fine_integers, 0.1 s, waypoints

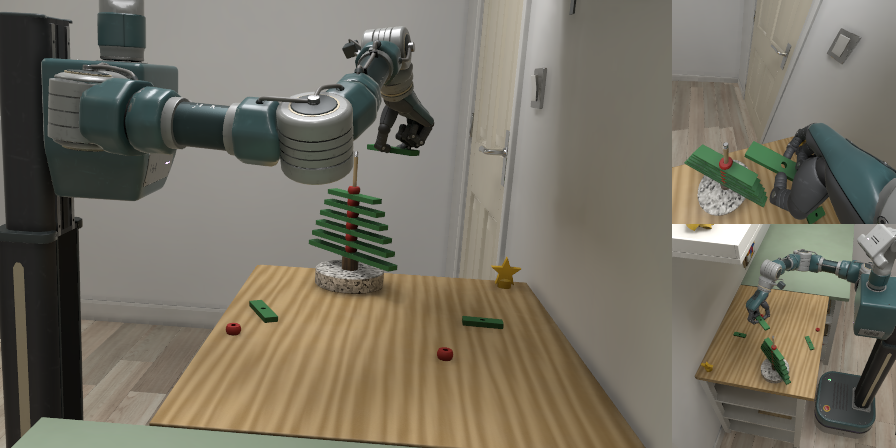R 507 160 278, -19 19 -96, 70 71 0, 10, tips 18 29 107, 18 63 108, 7 45 63, -10 43 56, -22 42 51. Base. Camera 470 -1115 409, -5 98 -21, 100 6 5
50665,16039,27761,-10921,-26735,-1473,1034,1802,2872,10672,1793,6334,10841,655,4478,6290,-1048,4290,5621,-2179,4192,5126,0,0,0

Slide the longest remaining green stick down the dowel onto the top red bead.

47196,20156,28961,-11112,-26672,-1470,708,1693,2971,10575,1795,5931,10642,654,4376,6639,-1047,4189,5877,-2079,4092,5325,-35,-56,0
